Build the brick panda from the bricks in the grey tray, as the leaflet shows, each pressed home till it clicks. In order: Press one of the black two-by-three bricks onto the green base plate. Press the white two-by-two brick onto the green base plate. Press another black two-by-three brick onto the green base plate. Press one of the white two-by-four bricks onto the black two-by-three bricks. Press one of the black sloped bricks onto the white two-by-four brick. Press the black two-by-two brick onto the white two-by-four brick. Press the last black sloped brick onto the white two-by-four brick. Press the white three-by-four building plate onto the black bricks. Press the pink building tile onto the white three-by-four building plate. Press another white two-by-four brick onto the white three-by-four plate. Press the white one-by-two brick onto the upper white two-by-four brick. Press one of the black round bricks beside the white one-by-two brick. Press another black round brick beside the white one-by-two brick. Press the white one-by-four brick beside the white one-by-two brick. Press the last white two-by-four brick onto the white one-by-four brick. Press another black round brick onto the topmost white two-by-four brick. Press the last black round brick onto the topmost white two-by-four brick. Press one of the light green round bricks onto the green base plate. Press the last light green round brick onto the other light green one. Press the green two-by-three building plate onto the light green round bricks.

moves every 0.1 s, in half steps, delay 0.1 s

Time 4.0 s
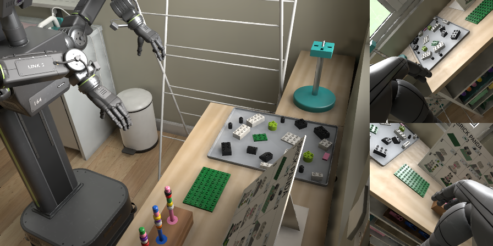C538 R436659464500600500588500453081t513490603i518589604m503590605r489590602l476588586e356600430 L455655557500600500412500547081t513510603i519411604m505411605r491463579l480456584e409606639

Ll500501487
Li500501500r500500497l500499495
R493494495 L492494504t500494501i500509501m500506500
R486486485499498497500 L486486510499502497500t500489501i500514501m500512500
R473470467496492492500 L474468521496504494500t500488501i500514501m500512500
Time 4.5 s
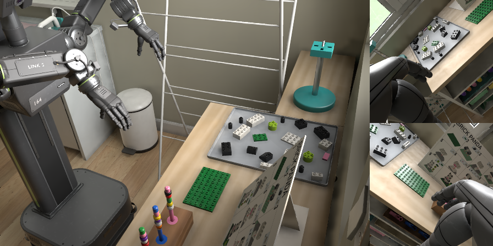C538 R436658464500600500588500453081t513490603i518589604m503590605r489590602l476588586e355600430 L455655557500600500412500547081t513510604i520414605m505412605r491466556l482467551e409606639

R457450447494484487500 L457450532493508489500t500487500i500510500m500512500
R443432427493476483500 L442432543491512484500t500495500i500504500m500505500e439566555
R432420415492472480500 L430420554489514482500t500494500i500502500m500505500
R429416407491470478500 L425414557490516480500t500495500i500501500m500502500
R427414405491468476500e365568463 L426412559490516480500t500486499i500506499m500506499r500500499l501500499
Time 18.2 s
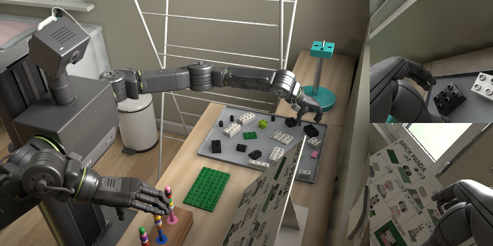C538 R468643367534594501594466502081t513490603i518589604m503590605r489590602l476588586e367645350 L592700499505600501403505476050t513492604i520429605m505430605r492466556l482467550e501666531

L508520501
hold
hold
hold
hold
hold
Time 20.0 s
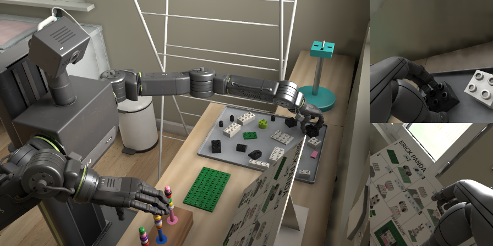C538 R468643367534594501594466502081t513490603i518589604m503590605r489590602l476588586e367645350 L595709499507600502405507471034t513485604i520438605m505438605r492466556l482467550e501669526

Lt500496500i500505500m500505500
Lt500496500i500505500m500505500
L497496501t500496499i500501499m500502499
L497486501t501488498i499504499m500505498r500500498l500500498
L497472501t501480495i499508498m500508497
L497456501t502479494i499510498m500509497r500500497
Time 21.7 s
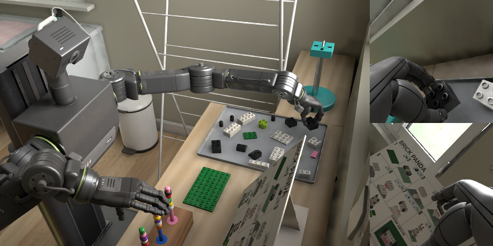C538 R468643367534594501594466502081t513490603i518589604m503590605r489590602l476588586e367645350 L593699498507600502404507473026t513481605i520442605m505442605r492466548l482466543e501666527

L438482472499544502500r500499499l500499499
L432486470499548502500e485504569
L433490468497550501500
L433492468497552501500
L433494468499552502500r499499500
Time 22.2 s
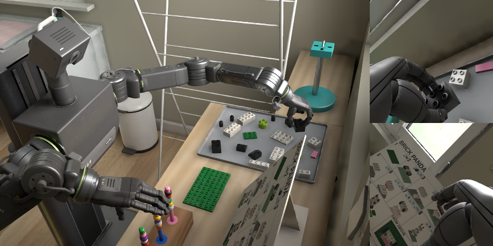C538 R468643367534594501594466502081t513490603i518589604m503590605r489590602l476588586e367645350 L582696493507600500400507501026t513481605i520442605m505442605r492466547l482465543e498667542

L433494468499552502500
L431496467499550502500
L433496468499550502500
L433496468499550502500
L433496468499552502500
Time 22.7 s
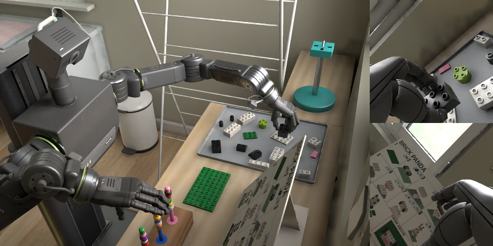C538 R468643367534594501594466502081t513490603i518589604m503590605r489590602l476588586e367645350 L566695485506600498409507540026t513481605i520442605m505442605r491465547l482465543e495668551

L433498468499552502500
L433498468499552502500
L433500468497550501500e493498514
L433500466497550501500
L433500468500550500500
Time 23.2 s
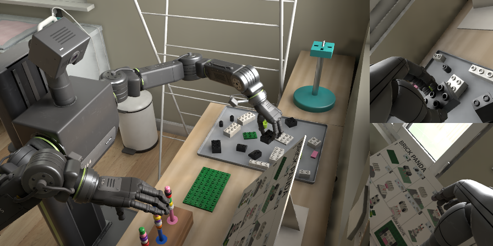C538 R468643367534594501594466502081t513490603i518589604m503590605r489590602l476588586e367645350 L552695478504600496429506571026t513481605i520442605m505442605r491465547l482465543e492669556

L433500468500552500500
L433502468499552502500
L433502466499552502500
L433504466499550502500
L433504466499550502500
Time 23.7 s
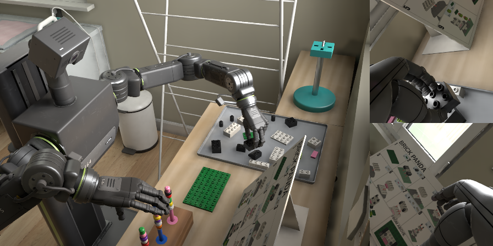C538 R468643367534594501594466502081t513490603i518589604m503590605r489590602l476588586e367645350 L538695471503600494460506592026t513481605i520442605m505442605r491465547l482465543e492670557

L433504468499550502500
L433504468499550502500
L433506468500550500500
L433506466500550500500
L435508467500550500500
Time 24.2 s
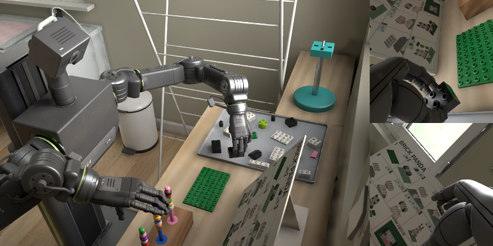C538 R468643367534594501594466502081t513490603i518589604m503590605r489590602l476588586e367645350 L524696464500600494496506600026t513481605i520442605m505442605r491465547l482465543e493672554

L435508467499550502500
L435512469499550502500e513502469
L435514469500550500500e512494470
L438520470500544500500e512494470
L442526473500536500500e510504472
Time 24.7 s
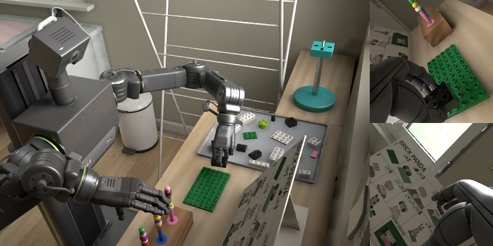C538 R468643367534594501594466502081t513490603i518589604m503590605r489590602l476588586e367645350 L510699456498600495532506594026t513481605i520442605m505442605r491465547l482465543e496674548

L458532481499524502500
L476530490
L492526497500504500500
L497518501
hold
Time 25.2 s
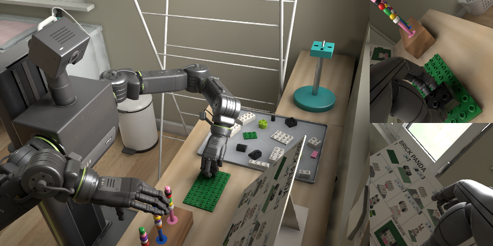C538 R468643367534594501594466502081t513490603i518589604m503590605r489590602l476588586e367645350 L504705453497600495545506589026t513481605i520442605m505442605r491465547l482465543e497675544

Lt503478493r500499499
hold
hold
L501500503500498500500
L502502501
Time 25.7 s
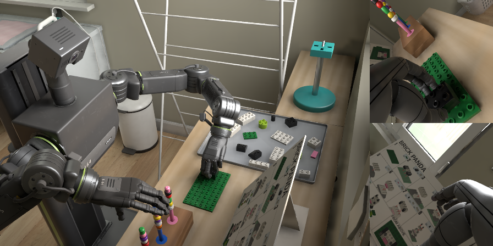C538 R468643367534594501594466502081t513490603i518589604m503590605r489590602l476588586e367645350 L504706453497600495545506589026t514481604i520442605m505442605r491464547l482465542e497676544

L502504501
L500506500
L499506502
L499506502
L499506502
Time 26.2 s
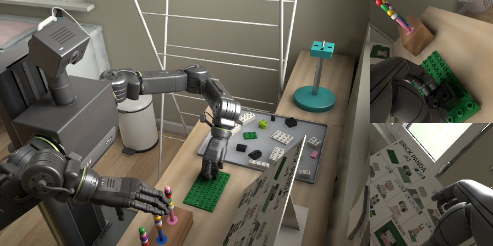C538 R468643367534594501594466502081t513490603i518589604m503590605r489590602l476588586e367645350 L504707453497600495544506590026t514481604i520442605m505442605r491464547l482465542e497676544

L497508501
hold
L497506501501500498500
hold
hold
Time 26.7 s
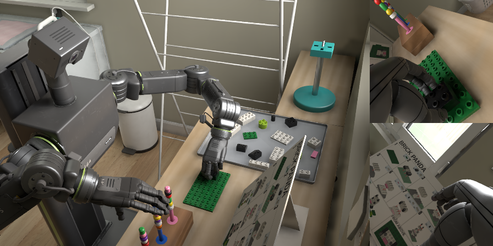C538 R468643367534594501594466502081t513490603i518589604m503590605r489590602l476588586e367645350 L504708453498600495544505590026t513481604i520442605m505442605r491464547l482465542e496677544

hold
L499506502t503469488i498516495m499515494l500500501
L499510502t504462482i497520493m499519492
L499514502t505461482
L499518502i498521493m499520492
L500520500t505461481m499520491
L500522500
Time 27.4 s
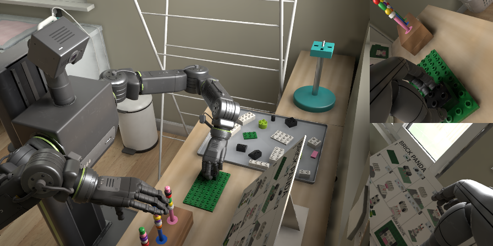C538 R467643367534594501594466502081t513490603i518589604m503590605r489590602l476588586e367645350 L504708453498600495544505589025t513480604i519442605m504442605r491464547l482465543e496677544

hold
hold
hold
L499510502t502478493i498511497m501510496
L499502502t499500500i500501500m500501500
Lt500501500i500499500m500499500
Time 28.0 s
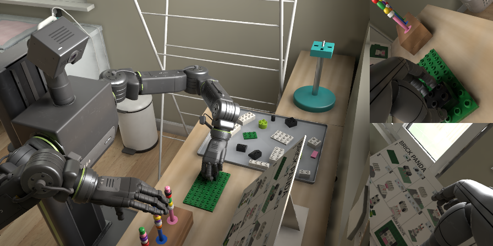C538 R467643367534594501594466502081t513490603i518589604m503590605r489590602l476588586e367645350 L504709453498600495544505589025t513481604i520443605m502443605r491464547l482465543e496677544

Lt500501500i501498500m499499500
L499500502t500501500i500498500m500498500
L499498502t500502500i500498500m500498500
L499484502t500508500i500492500m501491500r500501503l500501502
L503468503498498499500t500508500i500493500m502492500
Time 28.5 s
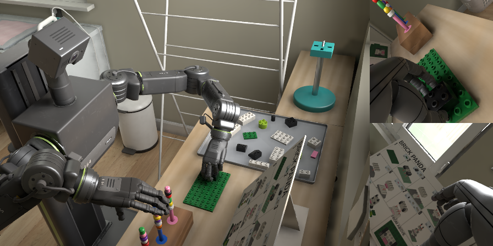C538 R468643367534594501594466502081t513490603i518589604m503590605r489590602l476588586e367645350 L504709453498600496544505590031t513483604i520440605m502440605r491464547l482465543e496677544

L528452512498490499500t500504500i500496500m502495500r500502506l501502505
L558446522499480497500l500500503
L590454533498468495500t500498500m501501500r500500503l500500503
L609466540496458492500r500500502e494478523
L618478543496454492500r500500502e495478521
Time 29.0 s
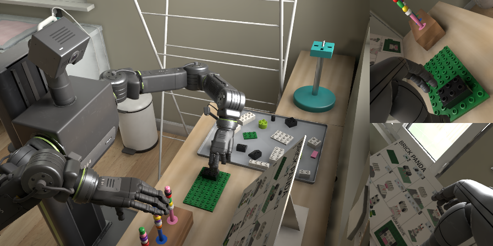C538 R468643367534594501594466502081t513490603i518589604m503590605r489590602l476588586e367645350 L512700456499600495536505593043t513489604i520434605m504433605r491466553l481466548e496674546

L620484544498452493500l501500501
L622490545499450491500
L623492543499450491500r500500501
L623494543500450489500
L623496543500452489500l500501501
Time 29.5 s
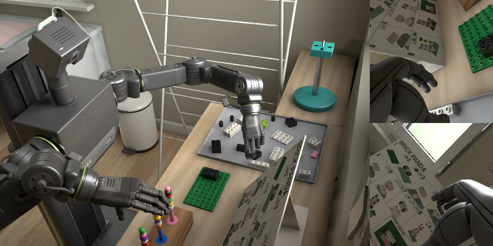C538 R468643367534594501594466502081t513490603i518589604m503590605r489590602l476588586e367645350 L538697465506600494502506600042t513488604i520434605m505434605r491466555l482466549e496670549

L623498543501452490500
L623500543501450490500
L623502541503450491500
L623506541503450491500
L622510540504450489500
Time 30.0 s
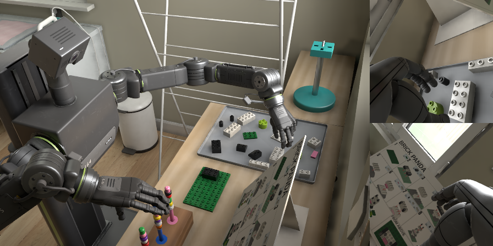C538 R468643367534594501594466502081t513490603i518589604m503590605r489590602l476588586e367645350 L565696474513599498467506594042t513488604i520434605m505434605r492466555l482467550e498669544

L620514540504452489500
L606520535503458491500
L589526529505468493500
L557530520504480495500
L528530510
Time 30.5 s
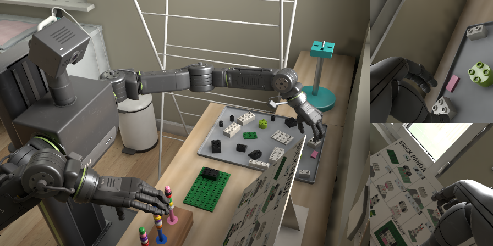C538 R468643367534594501594466502081t513490603i518589604m503590605r489590602l476588586e367645350 L589700482518598505439507579042t513488604i520434605m505434605r492466555l482467550e501666528

L509522505
hold
hold
hold
hold
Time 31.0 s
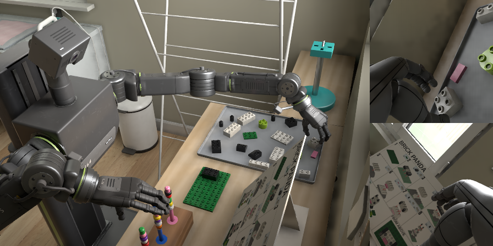C538 R468643367534594501594466502081t513490603i518589604m503590605r489590602l476588586e367645350 L594704483519598507436507576042t513488604i520434605m505434605r492466555l482467550e502667522

hold
L496510501
L496520501
L497528501
L497524501
L497516501
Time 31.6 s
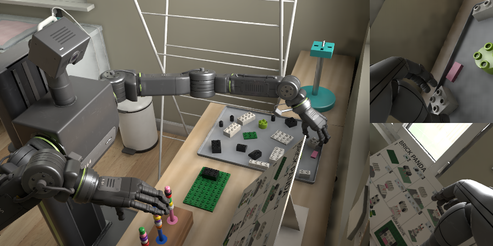C538 R468643367534594501594466502081t513490603i518589604m503590605r489590602l476588586e367645350 L593707483519598507436507577042t513488604i520434605m505434605r492466555l482467550e502668522

hold
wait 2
Lt500497500i499503500m500502500
Lt500495500i499505500m500504500
Lm500504500
Lt500496500i500505500m500504500
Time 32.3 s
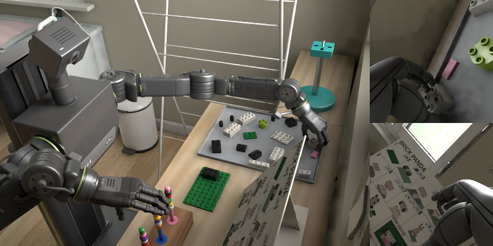C538 R468643367534594501594466502081t513490603i518589604m503590605r489590602l476588586e367645350 L593709483519598507436507577038t513486604i520436605m505435605r492466555l482467550e502669522

Lt500496500i500505500m500504500
Li500505500m500504500
Lt500501500i501500500m500504500
Lt500499500i500501500m501500500
Lt500491498i500504499m500503499r500500499l500500499
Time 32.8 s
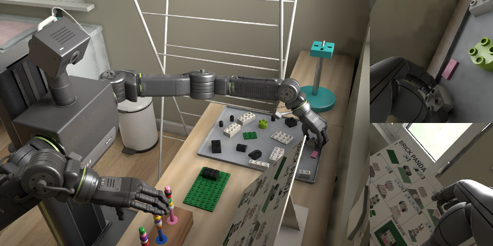C538 R468643367534594501594466502081t513490603i518589604m503590605r489590602l476588586e367645350 L593709483519598507436507577030t513484604i520441605m505441605r492466555l482467550e502669522

Lt501482496i499509498m500506498r500500497l501500498
Lt502478494i499511497m500509497
L497486501t502480495l501499498
L497472501t502480495i498512497m500510497r500500498l501500498
L497456501r500500498
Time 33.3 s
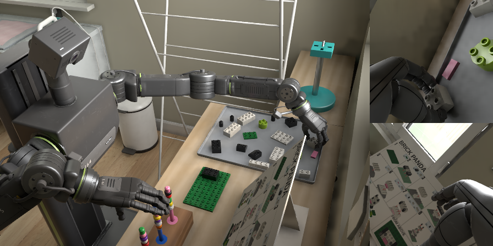C538 R468643367534594501594466502081t513490603i518589604m503590605r489590602l476588586e367645350 L594708483519598507436507577027t513481604i520442605m506441605r492466553l482467548e502669522

L496450501t502480494r500500498l500500498
L496462501r500500498l500500498
L495478502
Lt503479494i499511497r500500498l500500498
hold
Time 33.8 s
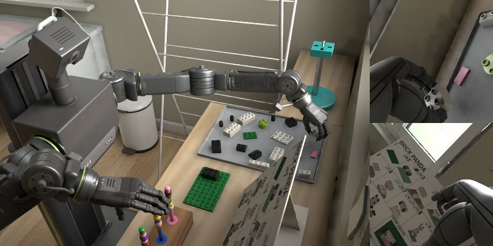C538 R468643367534594501594466502081t513490603i518589604m503590605r489590602l476588586e367645350 L593701483519598507436507577026t513481604i520442605m506441605r492466550l482467545e502666522

hold
L490490499r500499499l500499499e500492513
L477482492500498500500
L450474480500494500500
L422472469500488500500
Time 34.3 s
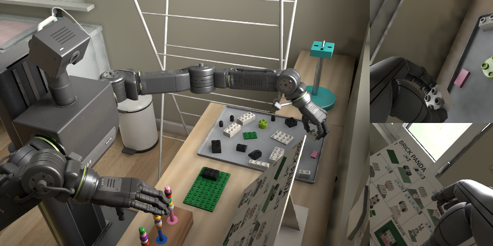C538 R468643367534594501594466502081t513490603i518589604m503590605r489590602l476588586e367645350 L592699482519598508435507576026t513481604i520442605m506442605r492466548l482466543e502665525

L396474459498484499500r500499499l500499499
L380478454497482501500
L374484450497482501500
L372488447499482502500
L372490447499482502500
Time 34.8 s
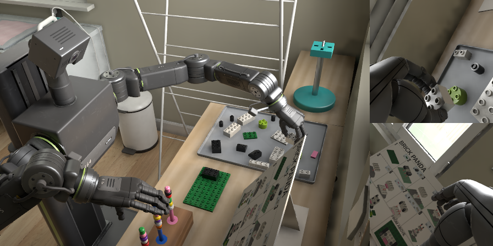C538 R468643367534594501594466502081t513490603i518589604m503590605r489590602l476588586e367645350 L572695474519598509428507569026t513481604i520442605m506442605r492465547l482465542e498664542

L372492447499480502500e499488504
L372492447499480502500e499466496
Re502500501 L372494447499480502500e505448485
L372498447499482502500e504434470
L372498447499482502500e504424457
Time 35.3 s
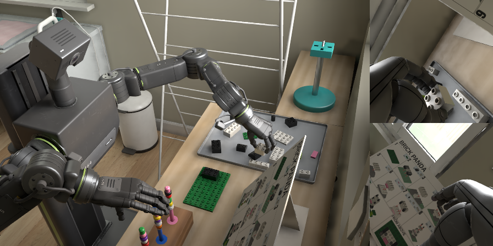C538 R468643367534594501594466502081t513490603i518589604m503590605r489590602l476588586e367646350 L543694462517598511418508557026t513481604i520442605m506442605r492465547l482465542e498660544

L370504448499482502500e503418444
L372504447501480503500e500414426
L374508448501480503500e493406411
L382512450502482501500e482402399
L397520460500484500500e475410402
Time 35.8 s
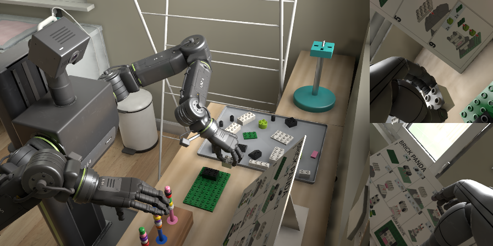C538 R468643367534594501594466502081t513490603i518589604m503590605r489590602l476588586e367645350 L516695450514598513411507545026t513481604i520442605m506442605r492465547l482465542e498643532

L418524469500488500500e473428412
L447528482e479454438
L473528493e488476462
L492524499e493488478
L499516502e494490487
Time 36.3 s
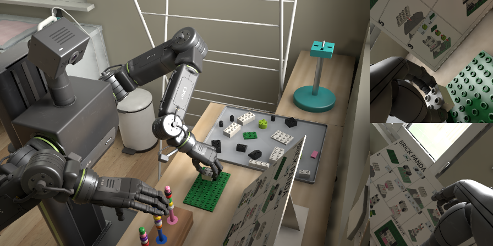C538 R468643367534594501594466502081t513490603i518589604m503590605r489590602l476588586e367645350 L502700445514598515408507539026t513481604i520442605m506442605r492465547l482465542e493628516

L499508502e496492492
hold
hold
hold
L501510503502502501500e499500496
L501520503e499500491
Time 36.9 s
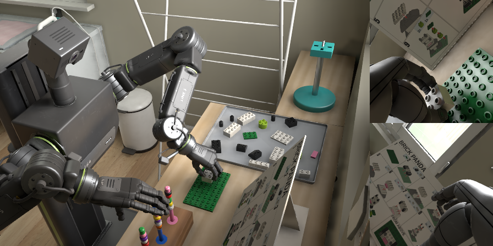C538 R468643367534594501594466502081t513490603i518589604m503590605r489590602l476588586e367645350 L502702445514598515408507539026t513481604i520442605m506442605r492465547l482465542e493627514

L501526503e498496489
L501522504500502500500e496494488
L501516504e497496490
L501510504
L499506504
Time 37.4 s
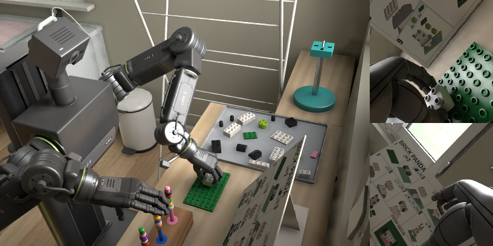C538 R468643367534594501594466502081t513490603i518589604m503590605r489590602l476588586e367645350 L502706445513598515409506541026t513481604i520442605m506442605r492465547l482465542e492626512

L499506502
L499508502
L499508502
hold
hold
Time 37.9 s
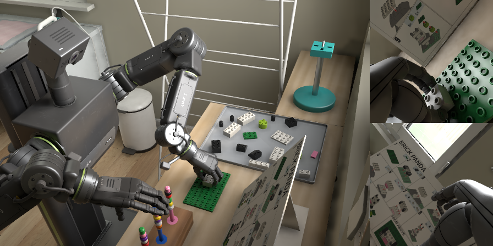C538 R468643367534594501594466502081t513490603i518589604m503590605r489590602l476588586e367645350 L503708445514598515409506541026t513481604i520442605m506442605r492465547l482465542e492627511

L501508504t503475492i499513497m499512496r499499500l500500501
L501512504t505464484i498519494m498518492
L501516504t505462482i497520493
L501518504t505461481i497521492m499520491
Lt505461481
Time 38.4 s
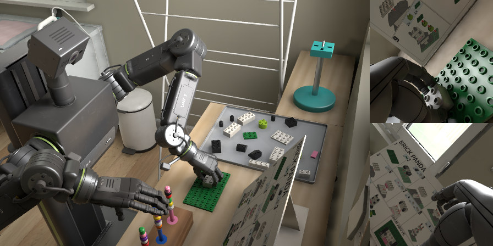C538 R467643367534594501594466502081t513490603i518589604m503590605r489590602l476588586e367645350 L502709445514598515409507541025t513480604i520443605m503442605r491464547l481465543e492627511

hold
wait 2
L501508504t502478494i498511497m501510497
L501502503t500499500i500500501m500501500
Lt500501500i500499500m500499500
L499502504t500501500i500498500m499498500
